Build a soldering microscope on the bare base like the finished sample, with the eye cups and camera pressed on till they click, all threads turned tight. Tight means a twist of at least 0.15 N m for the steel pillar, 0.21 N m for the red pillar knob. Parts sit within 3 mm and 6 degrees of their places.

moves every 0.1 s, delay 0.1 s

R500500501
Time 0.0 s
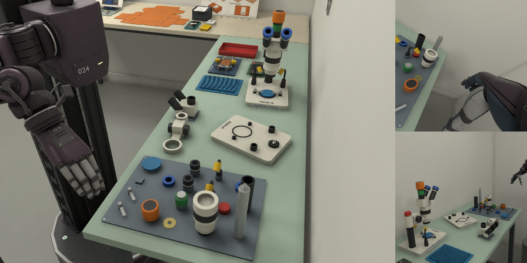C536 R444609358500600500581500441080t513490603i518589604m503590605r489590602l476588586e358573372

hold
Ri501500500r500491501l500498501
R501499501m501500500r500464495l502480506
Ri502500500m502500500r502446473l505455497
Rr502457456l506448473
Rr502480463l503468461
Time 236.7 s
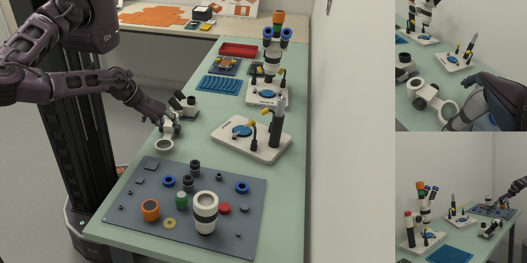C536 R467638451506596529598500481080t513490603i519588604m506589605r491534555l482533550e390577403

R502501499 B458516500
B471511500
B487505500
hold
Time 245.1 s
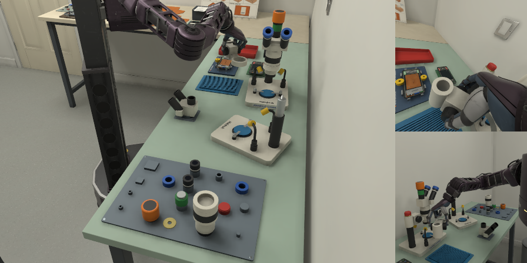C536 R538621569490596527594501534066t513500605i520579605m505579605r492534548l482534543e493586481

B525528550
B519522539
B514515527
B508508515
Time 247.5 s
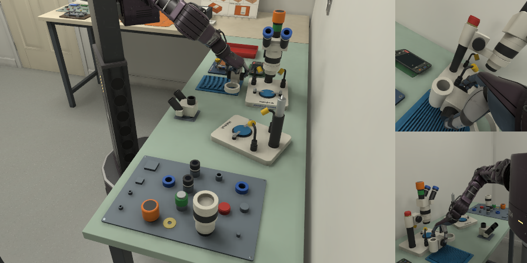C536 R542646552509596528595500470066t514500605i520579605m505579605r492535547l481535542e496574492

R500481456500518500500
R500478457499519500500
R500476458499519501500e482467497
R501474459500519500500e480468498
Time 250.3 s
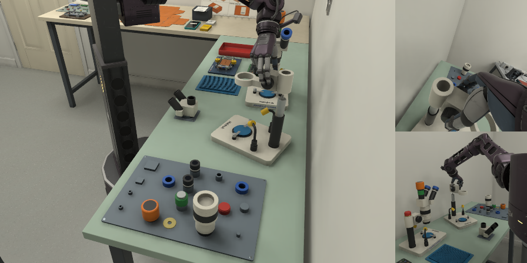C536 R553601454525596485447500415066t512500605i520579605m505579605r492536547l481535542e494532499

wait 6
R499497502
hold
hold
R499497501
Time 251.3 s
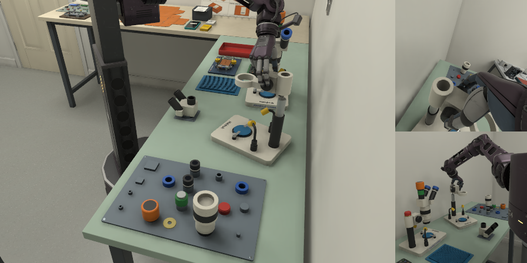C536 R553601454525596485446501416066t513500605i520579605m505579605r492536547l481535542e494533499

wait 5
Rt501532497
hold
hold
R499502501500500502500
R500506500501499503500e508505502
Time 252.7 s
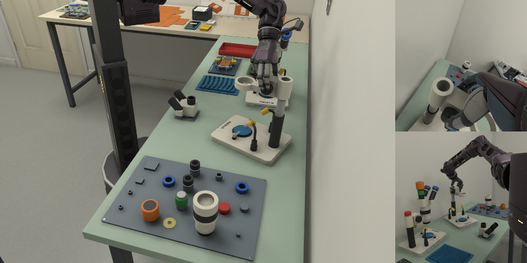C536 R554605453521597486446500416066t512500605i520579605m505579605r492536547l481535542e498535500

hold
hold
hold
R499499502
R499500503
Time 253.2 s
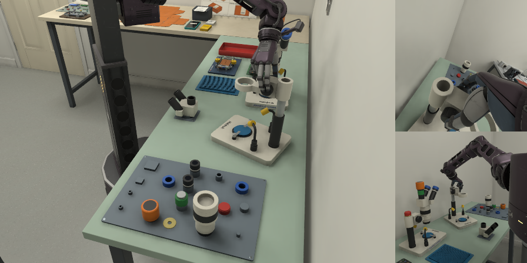C536 R554605453521597486446500416066t512500605i520579605m505579605r492536547l481535542e498535500

R499501502
hold
R498500500
hold
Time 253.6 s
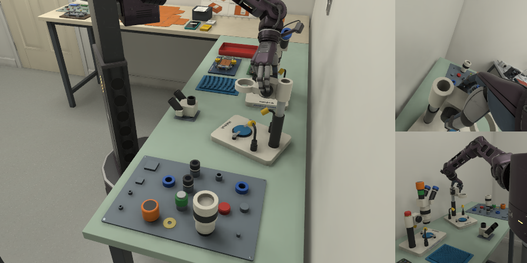C536 R554606453521597486446500416066t512500605i520579605m505579605r492536547l481535542e498535500

hold
R499499501
R499500502
R499501502
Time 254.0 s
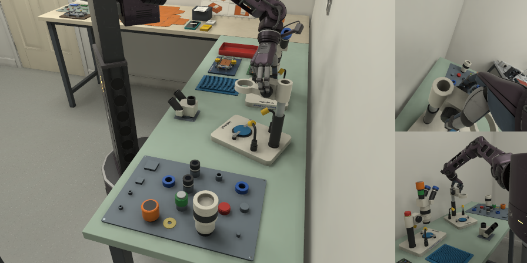C536 R554607453521597486446500416066t512500605i520579605m505579605r492536547l481535542e498536500

R499503502
R499504501
R499503501t503531497
R499503502
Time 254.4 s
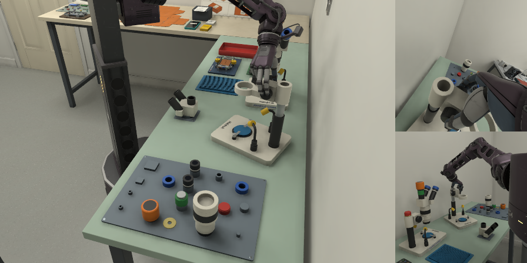C536 R554609453521597486446500416066t512500605i520579605m505579605r492536547l481535542e498537499

R499503502
R499503501
R499504501
R499504502
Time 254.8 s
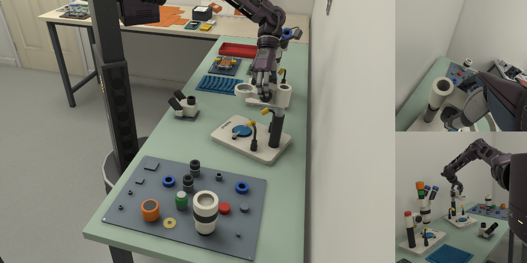C536 R554611453521597486446500416066t513500605i520579605m505579605r492536547l481535542e499538499

R499504502
R499503501
R499503501
R499503501
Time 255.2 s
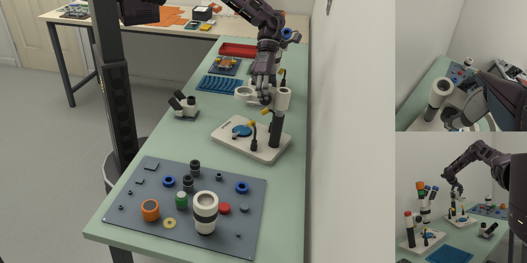C536 R554614453521597486446500416066t513500605i520579605m505579605r492536547l481535542e499540499

R499504501
R499504501
R499504501
R499504501
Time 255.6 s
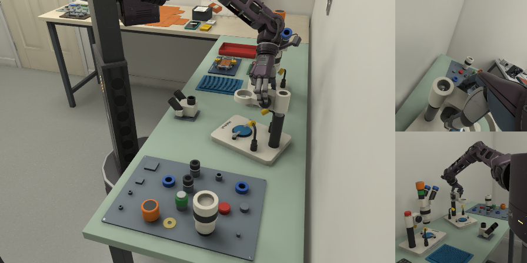C536 R554616453521597486446500416066t513500605i520579605m505579605r492536547l481535542e500541498

R499504502
R499504502
R499504501
R499503501
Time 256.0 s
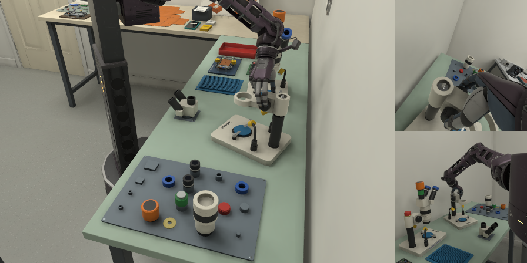C536 R554619453521597486446500416066t513500605i520579605m505579605r492536547l481535542e500543498

R499503501
R499502501
R499498501
hold
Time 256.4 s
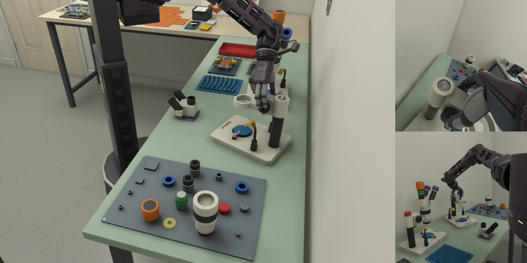C536 R554620453521597486446500416066t513500605i520579605m505579605r492536547l481535542e500544498

Rt501532497i499482500
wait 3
R499499501t501528498i499484500m500486498
Rt501513501i500493501m500494500
Rt500499500i500501500m500501500
Rt500498500i500503500m500503500
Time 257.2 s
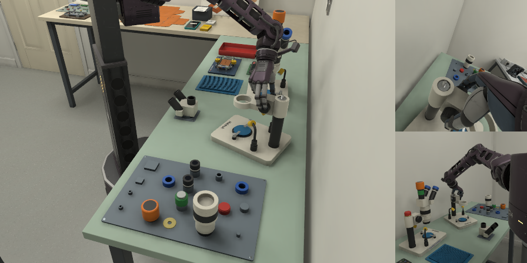C536 R554620453521597486446500416068t512498604i520579605m505579606r492536547l481535542e500544498

Rt500496500i500505500m500504500
Rt501491499i500507500m500510500r500500501l500500501
Ri500507499m500508500r500498505l501498504
Rt500495499r500499504l500499503
Rt500499500l501498505
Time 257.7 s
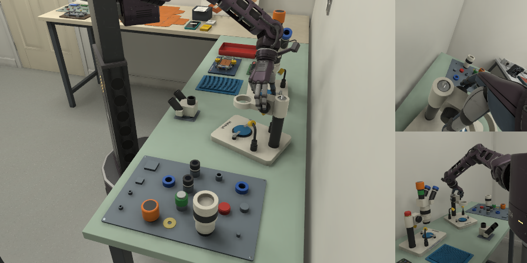C536 R554620453521597486446500416080t513490603i520587605m505588606r492535548l482535544e500544498

Rr500498503l500499503
Rr500498503l500499503
hold
Rr500500502l500500502
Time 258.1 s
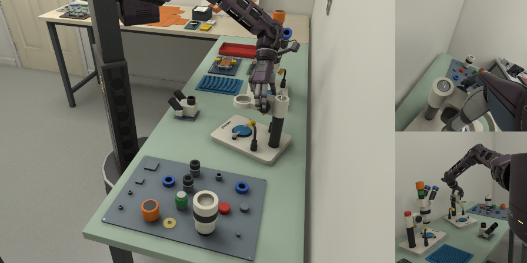C536 R554620453521597486446500416080t513489603i520589604m505589606r492533553l482533548e500544498

R499496501
R499492501r500501502
R499486502
R499480502
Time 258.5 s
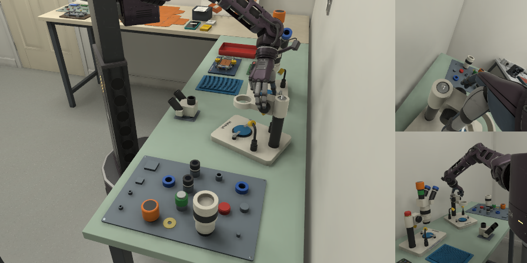C536 R554618453521597486446500416080t513489603i520589604m505589605r492534555l482533550e500543498

R499480501
R500484501
R500491501
hold
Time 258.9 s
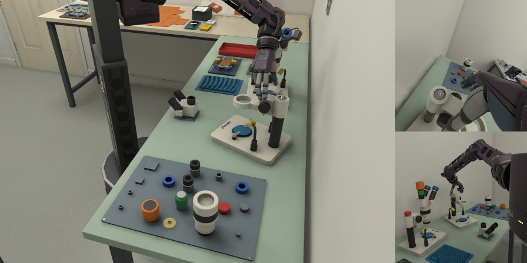C536 R554611453521597486446500416080t513489603i520589604m505589605r492534556l482533550e499539498

hold
hold
hold
R499500501
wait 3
Ri499500500m500498500
Ri497500500m499480498
Ri495500500m499457483
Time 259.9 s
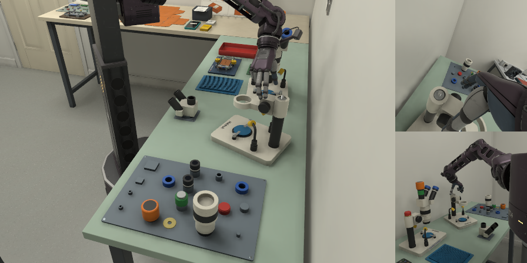C536 R554611453521597486446500416080t513489603i519589604m505588605r492534556l482533550e498539498

Ri494500500m500455467
Rm501470464
Rm501488477
hold
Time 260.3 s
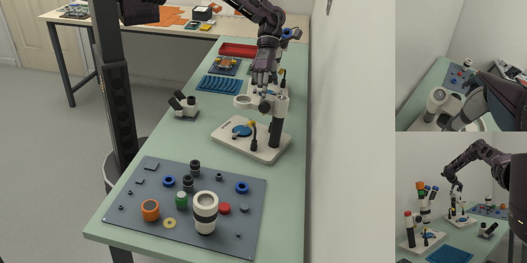C536 R554611453521597486446500416061t513490603i513588604m505539571r492534556l482533550e498539498

Rm500498494
Rt500502501i500498501m500500495
R500496501t500509500i499491498
R500492501500499500500t500512496i500488493m500500499
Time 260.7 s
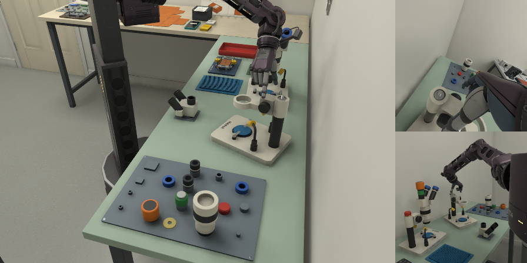C536 R554611453521597486446500416058t513490604i513586605m505537563r492534556l482533550e498539498

R500488501t500512494i500488488
R499485501i500490488
R499485501i500497494
R499488502i500497497
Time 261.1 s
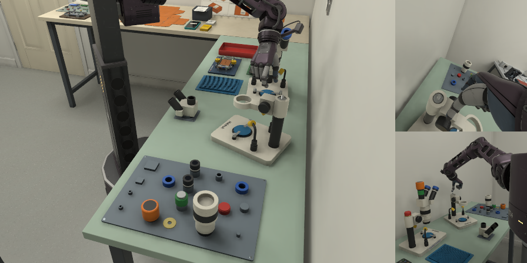C536 R554605453521597487447500415029t517511604i513569593m505537563r492534556l482533550e497536499

R499494502t498495489
R499498501t499501487
Rt500503498i501497500r500500499
Rt500498500i500499500
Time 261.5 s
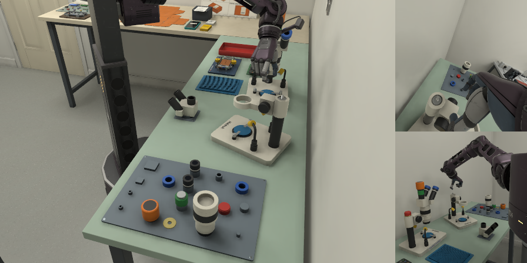C536 R554603453521597487447500415032t513508594i513568591m505537563r492534556l482533550e497535499

Rt500503496
Rt500502495 B499498498
B497492492
Rt500502499i501497499 B494484484
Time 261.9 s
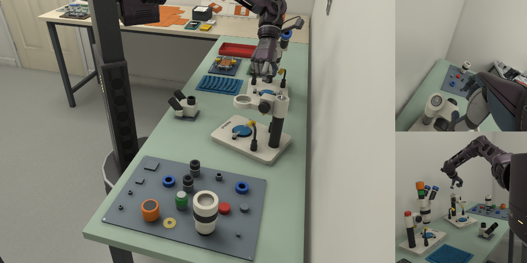C536 R553603452521597486446500416029t513510591i513567591m505537563r492534555l482533550e497535499

R499501498500501500500i500501500r500500501 B491477476
Ri500501500 B488470469
R499499500500500500500 B485464462
B483459457
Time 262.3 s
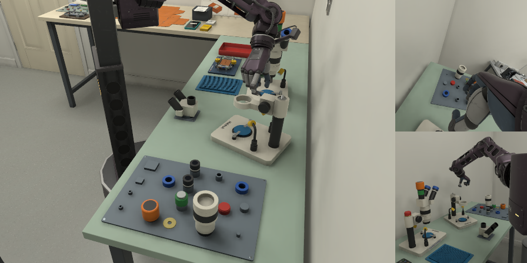C536 R542603431520597484439500421027t513512591i513567591m505537563r492534556l482533550e491535484

B480454451
B478450447
R498500500 B477448444
B477446443
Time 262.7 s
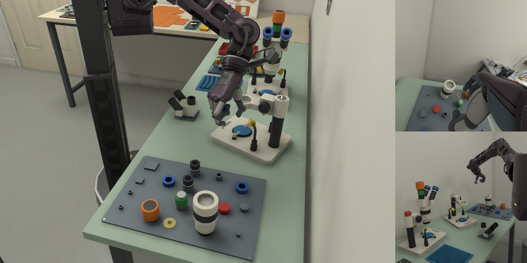C536 R516603392517597482428500431027t513512591i513567591m505537563r492534556l482533550e474535455

B476445442
B476444441
B476445441
B476446443
